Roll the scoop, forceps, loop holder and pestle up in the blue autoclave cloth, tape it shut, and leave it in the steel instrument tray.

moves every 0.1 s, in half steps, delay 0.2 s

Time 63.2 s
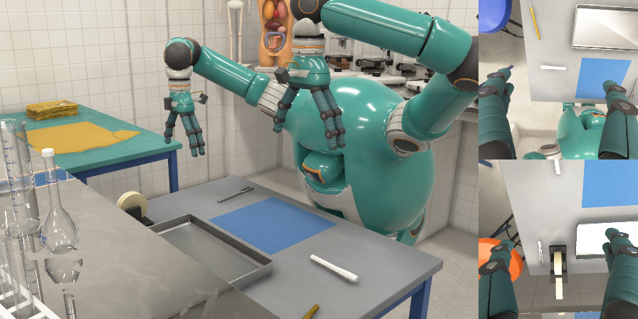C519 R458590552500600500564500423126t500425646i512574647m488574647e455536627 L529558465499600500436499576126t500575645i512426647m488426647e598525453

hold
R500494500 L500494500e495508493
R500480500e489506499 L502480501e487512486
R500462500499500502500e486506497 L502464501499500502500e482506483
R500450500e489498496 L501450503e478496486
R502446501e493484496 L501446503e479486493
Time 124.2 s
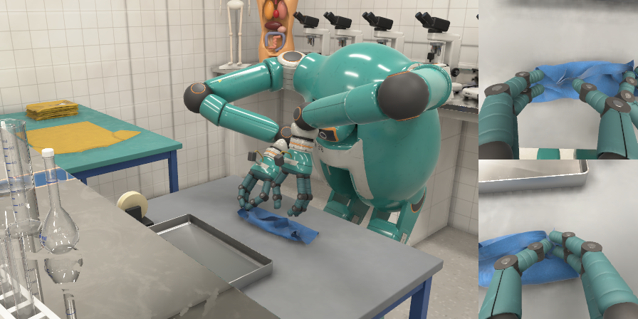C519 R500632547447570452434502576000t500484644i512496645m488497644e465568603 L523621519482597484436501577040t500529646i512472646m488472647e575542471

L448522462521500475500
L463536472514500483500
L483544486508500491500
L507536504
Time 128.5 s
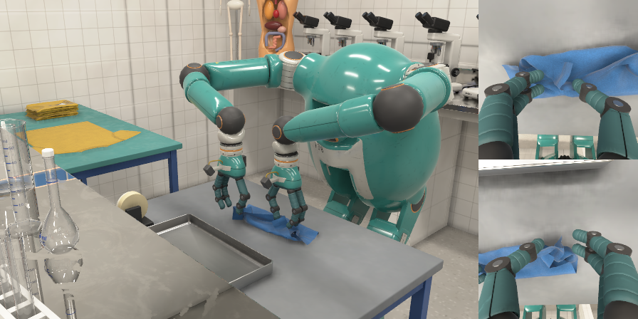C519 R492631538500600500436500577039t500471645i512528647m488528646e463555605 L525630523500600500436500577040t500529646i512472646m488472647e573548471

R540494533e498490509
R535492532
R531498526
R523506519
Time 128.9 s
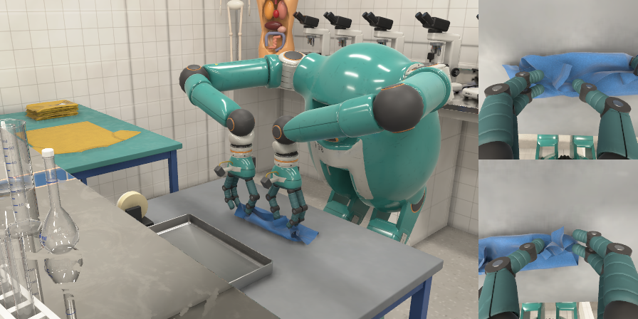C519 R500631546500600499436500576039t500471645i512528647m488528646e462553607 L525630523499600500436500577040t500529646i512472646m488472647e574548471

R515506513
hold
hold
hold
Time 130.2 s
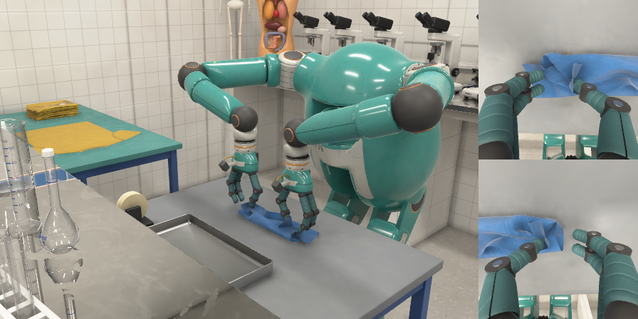C519 R499632556500600500436500577039t500471645i512528647m488528646e460553618 L533630515499600500436500576040t500529646i512472646m488472647e584547466

R476502529 L528504466
R477496528 L527498468
R483482520 L521486475
R490470512t500500501e500472516 L513472485
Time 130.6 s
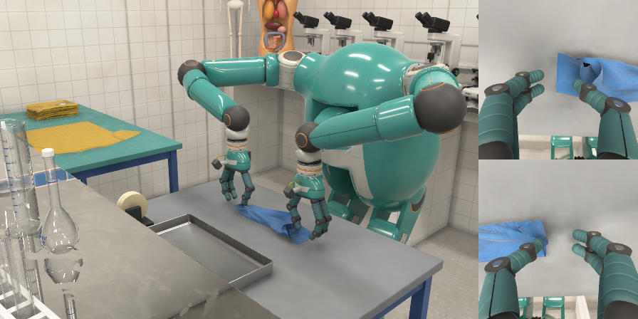C519 R493633564500600500436500577040t500471645i512528647m488528646e459552627 L540631507499600500436500576040t500529646i512472646m488472647e593546463

R493464505 L506464492
R499466502 L501464496e507472501
R500480500 L500476500
hold
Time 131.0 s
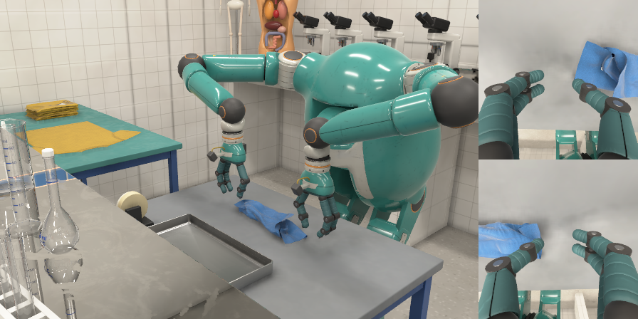C519 R491626565500600500436500577040t500471646i512528647m488528646e459547629 L542625505499600500436500577040t500529646i512472646m488472647e597542462

hold
hold
hold
B500500501
B503496509
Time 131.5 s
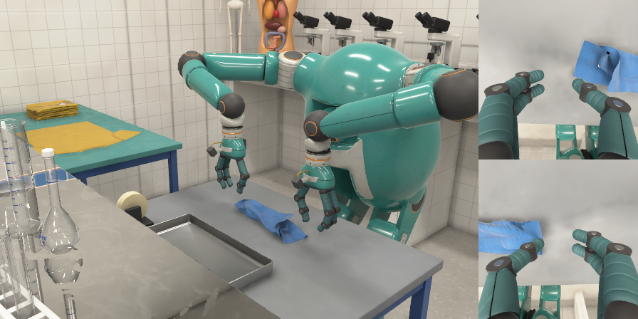C519 R491625565500600500436500577040t500471646i512528647m488528646e459546629 L542623505500600500436500577040t500529646i512472646m488472647e598541462

B507490525
R497500500 B511483542
B515477556
B517473564
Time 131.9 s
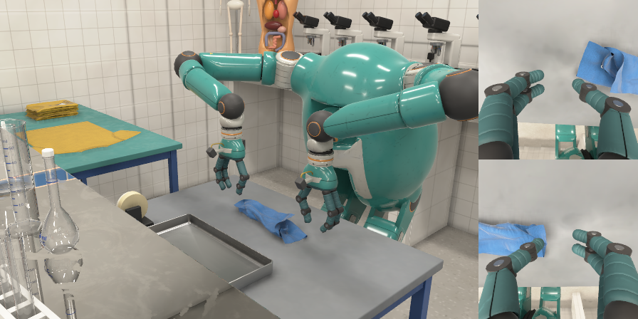C519 R489625558500600500429500571040t500471646i512528647m488528646e453546622 L545623503499600500429500571040t500529646i512472646m488472647e602541464

B518472566
B517474564
B515477557
B512483543
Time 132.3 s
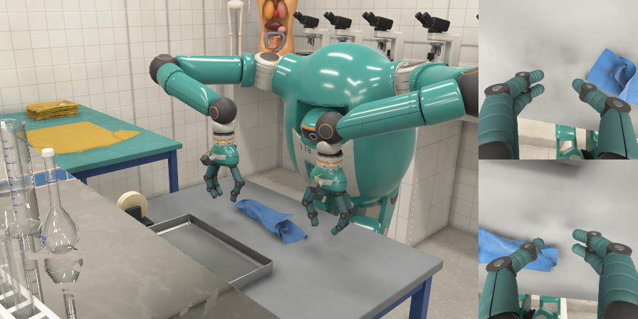C519 R485625543500600500417500556040t500471646i512528647m488528646e437546598 L550623499500600500417500556040t500529646i512472646m488472647e614541472

B507489527
hold
hold
hold
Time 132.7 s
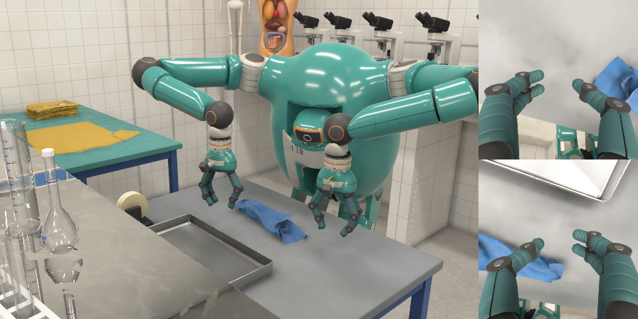C519 R484625537500600500413500550040t500471646i512528647m488528646e432546586 L552623498500600500413500550040t500529646i512472646m488472647e620541476

hold
hold
hold
hold
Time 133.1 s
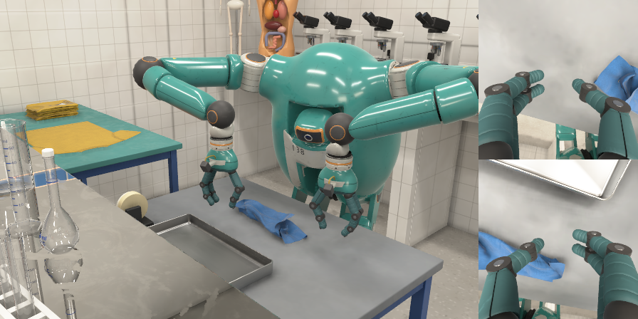C519 R485625537500600500413500550040t500471646i512528647m488528646e432546586 L552623498500600500413500550040t500529646i512472646m488472647e619541476

R478478494500496500500t500503499i500498500m500499500 L495500503500488500500t500502500i500498500m500498500
R452456484500492500500t500504499 L487498505500474500500t500510500i500490500m500490500
R427442478502490499500t500507498i500496499m500496499 L482498508500464500500t500515500i500485500m500485500
R412442475501486497500t500501500i500499500m500499500 L478498510500458500500
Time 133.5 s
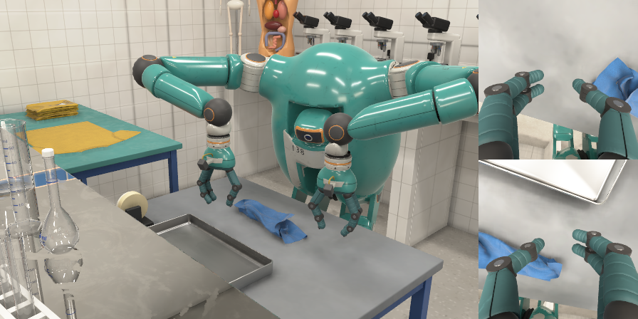C519 R480620536500600500412500548037t500473645i512527646m488527646e431544589 L551623498500600500409500542046t500532646i512469646m488469647e618541476

R400448470501486497500t500504499i500497499m500497499 L478498510500456500500i500493500
R391458468502486499500t500498501i500500501m500500501 L477498509500456500500
R388466466502486499500 L477498509500454500500m500499500e472498500
R387468464500484500500 L477498509500454500500
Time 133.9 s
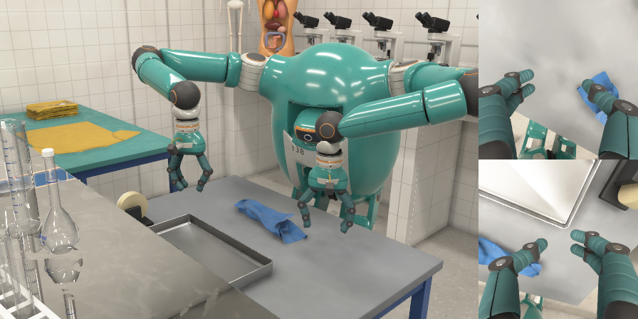C519 R459609530502600501408502539031t500476645i512525646m488525646e429539597 L546623501500600500401500511069t500544646i512458646m488457647e613542476

R385468465500484500500 L478496510500454500500
R387470468500486500500 L478498510500454500500
R385474465499486498500 L475496510500454500500
R387482464499486498500 L478498510500456500500
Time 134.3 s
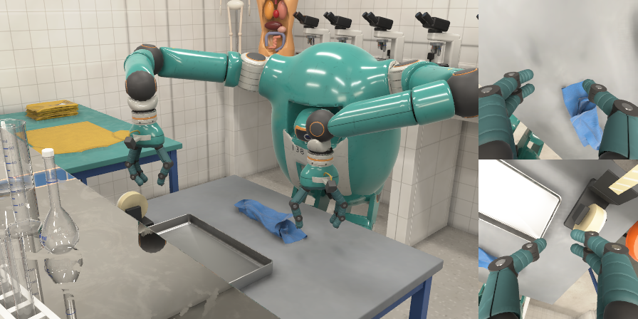C519 R434602522504600502404503529034t500474646i512525647m488526647e430538596 L542622503500600500403500477070t500544646i512457646m488457647e608542476

R393492467500486500500 L482498508500462500500
R404502470501488502500 L485498506500470500500
R424508477 L492498502500482500500
R446510483499496503500
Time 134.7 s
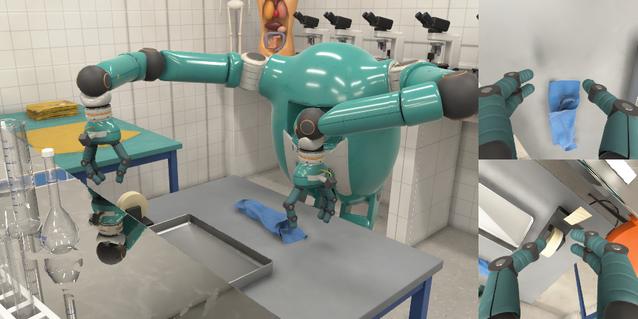C519 R410600515505600502402505519034t500474646i512525647m488526647e433541585 L537622505500600500414500449070t500544646i512457646m488457647e603543476

R472506491499498503500 L500500500
Ri500509501 L497502499
Ri500513502
Ri500515503
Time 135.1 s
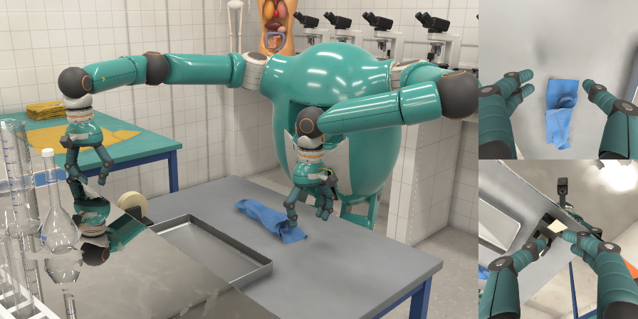C519 R406600515504600502402504519027t500474646i512512644m488526647e435543580 L538621505500600500415500448070t500544646i512457646m488457647e603543476

Ri500518503
Ri500520503
Ri500522503 L495502496
Ri500524503 L494504494
Ri500527503 L494504494
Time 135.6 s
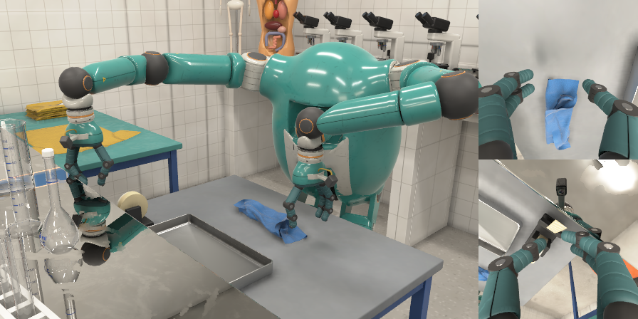C519 R406601515504600502402503519028t500474646i512513645m488526647e435542581 L537621505500600500414500448070t500544646i512457646m488457647e603543476

Ri500529503
Ri500531502
Ri500531502
R486506492i500532501
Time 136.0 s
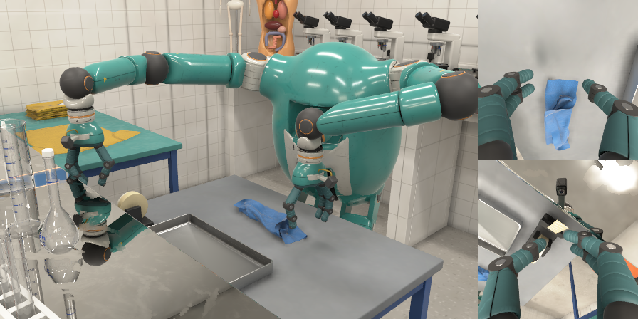C519 R407601515504600502402503519030t500474646i512517646m488526647e435542581 L537622505500600500414500448070t500544646i512457646m488457647e603544476

R499502498i500533501
R514498508i500532500
R532494519i500527499e488482530
R546492524i500515499 L497500499e496492500
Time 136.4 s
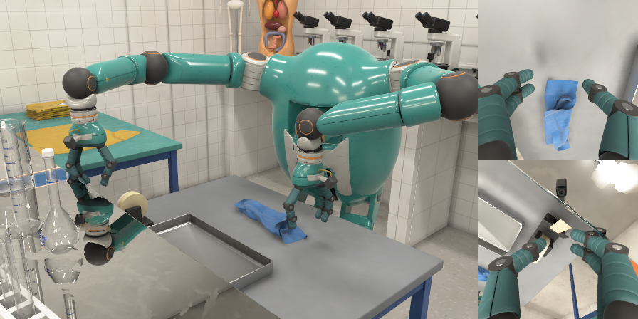C519 R409600515503600502402503519039t500474646i512536648m488526647e433542584 L537622504500600500414500448070t500544646i512457646m488457647e603544476

R551492524i500493500
R539492519i500483501
R519496510i500482500
Ri500484500
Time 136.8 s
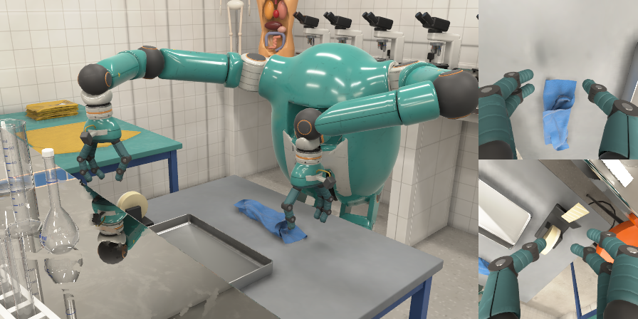C519 R418599520504600502402503518040t500474646i512538647m488526647e431538592 L537622504500600500414500448070t500544646i512457646m488457647e602543476

hold
hold
R494504501495506496500
R487508501490514494500
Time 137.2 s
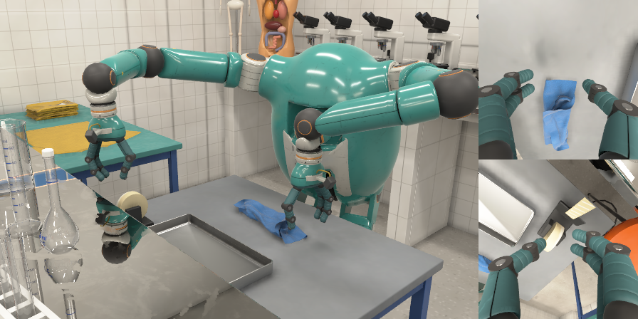C519 R418599520504600502402504518034t500474646i512526647m488526647e431538592 L537622504500600500414500448070t500544646i512457646m488457647e602543476

R479510500484520493500
R478510499480524493500
R477510500479526491500
R477512500479526491500
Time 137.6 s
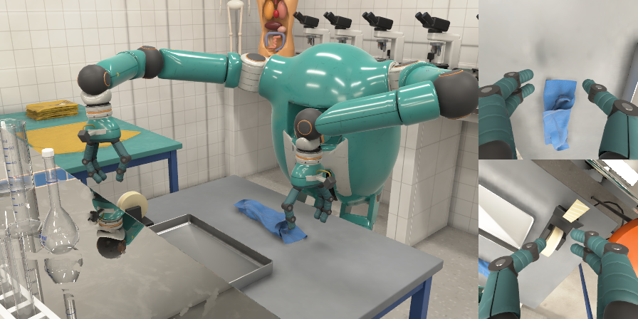C519 R415600520508599491405511530034t500474646i512525647m488526647e429540597 L537622504500600500414500448070t500544646i512457646m488457647e602543476

R477512500479526491500
R477512500479526491500
R477512500481526490500
R477512500482524492500
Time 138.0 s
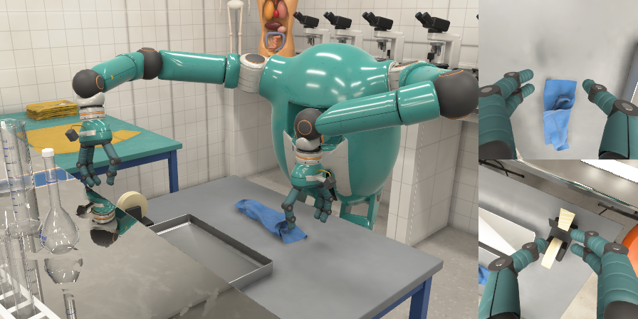C519 R409603519511595472415524547034t500474646i512525647m488526647e428542605 L537622504500600500414500448070t500544646i512457646m488457647e602543476

R481512499483520494500
R486510499485516495500
R491504501492510498500
R497502502497504499500
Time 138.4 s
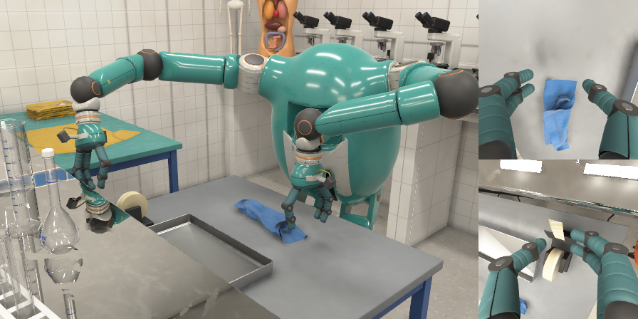C519 R405605519511591460424534555034t500474646i512525647m488526647e427543611 L537622504500600500414500448070t500544646i512457646m488457647e602543476

R500500500
hold
R502500499t500501500i500498500m500499500
R503508494m500498500
R502516487t500503500i500497500m500497500
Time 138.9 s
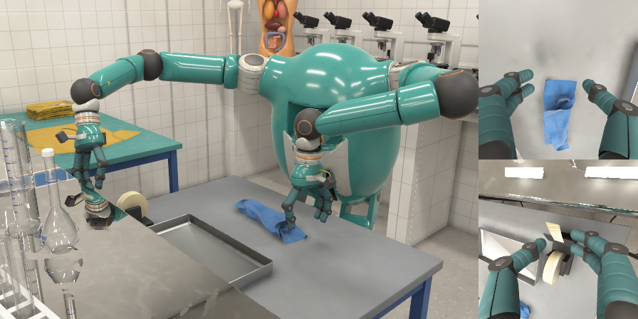C519 R405605519510591459424534556034t500474646i512525647m488526647e427543612 L537622504500600500414500448070t500544646i512457646m488457647e602543476

R503524485t500504499i500497499m500497499
R503524482t500501500i500499500m500499500
R503520485m500499500
R502516487
